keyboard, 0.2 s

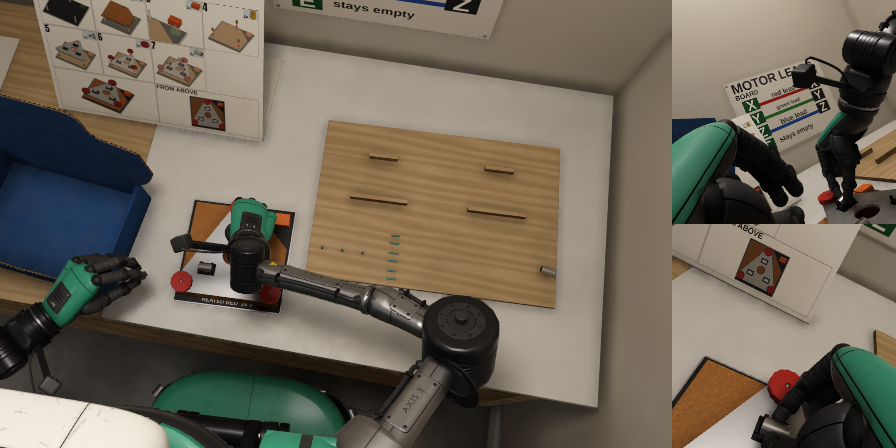R -184 1092 340, -27 96 5, 17 0 99, 2, tips 16 35 124, 16 58 125, 7 45 63, -10 43 56, -22 42 51. L -334 1012 233, 66 64 40, -36 73 -58, 6, tips 15 -36 124, 24 -57 126, 6 -57 125, -10 -40 66, -21 -39 60. Base. Camera 1146, 0 95 31, 100 0 0

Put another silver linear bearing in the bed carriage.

R> a2 f1 w1 x2
